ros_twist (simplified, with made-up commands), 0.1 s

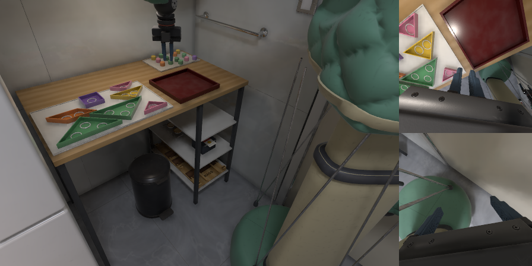R 22 -272 448, 40 -1 -92, -4 -100 -1, 110. L 388 600 1040, 0 -1 -100, -5 -100 1, 16. Base. Camera -589 511 1405, 79 -5 -62, -3 -100 4

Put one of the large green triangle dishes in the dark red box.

right_twist: {linear: {x: 0.000, y: 0.000, z: 0.000}, angular: {x: 0.00, y: 0.00, z: 0.00}}
right_gripper: {position: 0.110}
left_twist: {linear: {x: -0.191, y: 0.241, z: -0.088}, angular: {x: -0.01, y: -0.01, z: -0.05}}
left_gripper: {position: 0.016}
cmd_vel: {linear: {x: 0.000, y: 0.000}, angular: {z: 0.00}}
